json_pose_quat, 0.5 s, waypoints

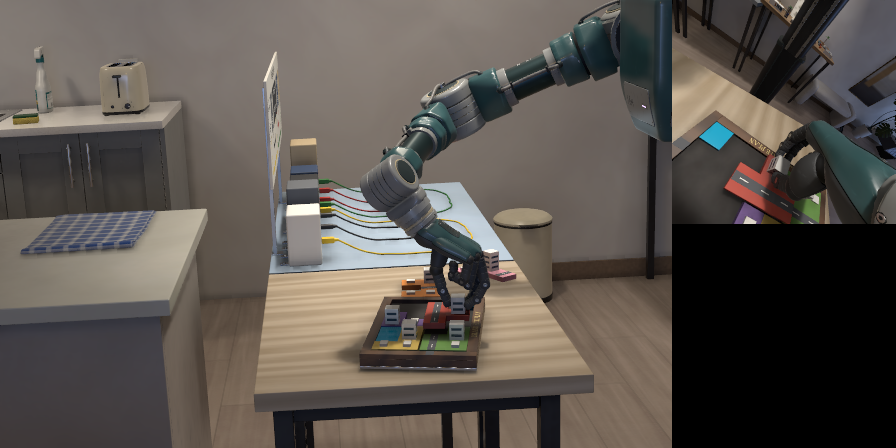R 402 45 69, 0 0 -100, -99 17 -1, 18, tips 15 29 124, 24 62 125, 6 62 126, -10 42 56, -22 42 51. Base. Camera 599 1691 604, 0 -97 -24, -100 2 -5
{"arm": {"position": [0.402, 0.045, 0.069], "rotation": [0.001, -0.646, 0.764, -0.002], "gripper": 0.018, "thumb": [0.015, 0.029, 0.124], "index": [0.024, 0.062, 0.125], "middle": [0.006, 0.062, 0.126], "ring": [-0.010, 0.042, 0.056], "little": [-0.022, 0.042, 0.051]}, "base": [0.000, 0.000, 0.000]}

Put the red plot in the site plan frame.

{"arm": {"position": [0.401, 0.046, 0.059], "rotation": [0.005, -0.639, 0.769, -0.009], "gripper": 0.003, "thumb": [0.016, 0.042, 0.121], "index": [0.023, 0.057, 0.124], "middle": [0.006, 0.055, 0.123], "little": [-0.021, 0.042, 0.051]}}
